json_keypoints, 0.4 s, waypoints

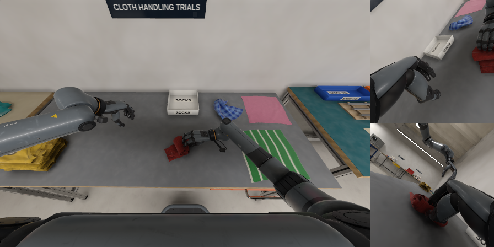R 460 -9 831, -8 70 -71, -8 70 71, 14, tips 17 29 124, 24 58 126, 6 60 125, -14 63 121. L 494 275 1009, 1 0 -100, -89 45 -1, 36, tips 17 -21 123, 26 -73 125, 6 -73 125, -15 -73 121. Base. Head 0 52. Camera 125 0 1456, 62 0 -79, 0 -100 0
{"right": {"points": [469.6, -93.3, 916.1, 461.6, -20.9, 819.3, 459.1, 2.8, 843.0], "thumb": [16.8, 28.9, 123.9], "index": [24.4, 57.7, 125.7], "middle": [5.6, 60.2, 124.9], "ring": [-14.0, 62.9, 120.7]}, "left": {"points": [492.4, 274.6, 1129.4, 468.5, 287.5, 1009.2, 518.7, 262.2, 1009.6], "thumb": [17.0, -20.5, 123.4], "index": [25.9, -73.3, 125.0], "middle": [5.6, -73.1, 124.8], "ring": [-14.9, -73.4, 121.4]}, "base": [0.0, 0.0, 0.000], "head": [-0.002, 0.908]}

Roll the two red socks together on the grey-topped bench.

{"right": {"points": [469.0, -89.6, 912.7, 460.4, -12.5, 820.6, 458.9, 1.6, 834.7], "thumb": [16.5, 38.0, 123.3], "index": [23.2, 47.6, 123.8], "middle": [5.6, 50.9, 124.4], "ring": [-13.8, 56.4, 120.7]}, "left": {"points": [492.5, 274.8, 1129.3, 468.5, 287.7, 1009.1, 518.9, 262.3, 1009.5], "thumb": [17.0, -20.6, 123.4], "index": [26.0, -73.2, 125.0], "middle": [5.6, -73.0, 124.8], "ring": [-15.4, -73.6, 121.4]}, "head": [0.000, 0.908]}
